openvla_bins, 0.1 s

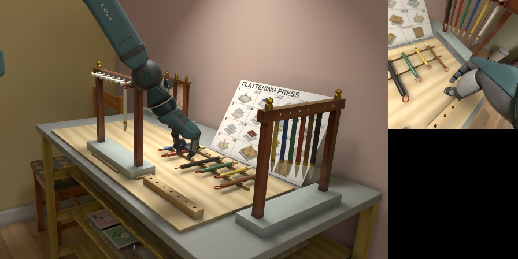R -27 62 993, -8 78 63, 86 37 -36, 7, tips 15 31 125, 15 63 126, 6 43 74. Base. Camera 462, 5 -96 -28

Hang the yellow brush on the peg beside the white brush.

128 128 128 128 128 128 21 128 128 128 128 128 128 128 128 128 147 128 139
